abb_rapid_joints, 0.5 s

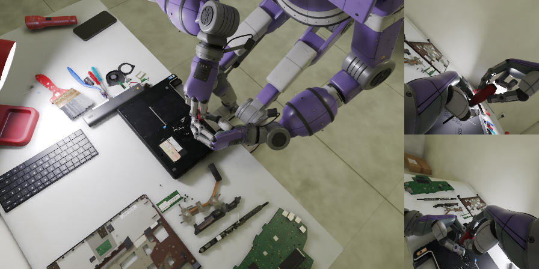R joints 59 20 -71 129 -2 -89 48, 359 67 155, 4 3 -100, 88 47 5, 10, tips 19 34 123, 27 62 125, 6 57 123, -11 43 56. L joints 10 16 -9 93 139 -40 -49, 366 64 106, 21 -98 -2, -98 -21 -5, 10, tips 16 -30 125, 21 -55 126, 4 -54 125, -10 -35 99. Torso joints 228. Base. Camera 655 340 788, -35 -30 -89, -76 65 8
T_ROB_R: MoveAbsJ [59.4,19.6,-71.2,129.3,-2.4,-88.8,48.4], vmax, fine, tool0;
T_ROB_R: g_MoveTo 10.4;
T_ROB_R: Set_thumb [18.6,34.1,123.3];
T_ROB_R: Set_index [26.5,62.1,125.1];
T_ROB_R: Set_middle [6.0,57.0,123.0];
T_ROB_R: Set_ring [-10.8,42.7,55.7];
T_ROB_L: MoveAbsJ [9.7,15.6,-8.8,93.4,139.1,-40.3,-48.8], vmax, fine, tool0;
T_ROB_L: g_MoveTo 9.7;
T_ROB_L: Set_thumb [15.9,-29.8,124.9];
T_ROB_L: Set_index [21.0,-54.6,125.7];
T_ROB_L: Set_middle [3.8,-54.3,125.0];
T_ROB_L: Set_ring [-10.5,-35.3,98.6];
Set_torso [228.3];
Set_base [0.0,0.0,0.0];

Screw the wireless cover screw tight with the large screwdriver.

T_ROB_R: MoveAbsJ [59.4,19.6,-71.2,129.4,-2.4,-88.8,48.3], vmax, fine, tool0;
T_ROB_R: g_MoveTo 0.0;
T_ROB_R: Set_thumb [22.1,59.6,112.3];
T_ROB_R: Set_index [20.0,40.3,116.0];
T_ROB_R: Set_middle [6.0,52.5,121.0];
T_ROB_R: Set_ring [-10.3,42.6,55.8];
T_ROB_L: MoveAbsJ [9.8,15.5,-8.9,93.4,139.1,-40.3,-48.8], vmax, fine, tool0;
T_ROB_L: g_MoveTo 9.5;
T_ROB_L: Set_thumb [15.9,-29.9,124.9];
T_ROB_L: Set_index [21.2,-55.0,125.3];
T_ROB_L: Set_middle [3.7,-53.6,124.2];
T_ROB_L: Set_ring [-8.4,-32.2,98.2];
Set_base [0.0,0.2,0.0];
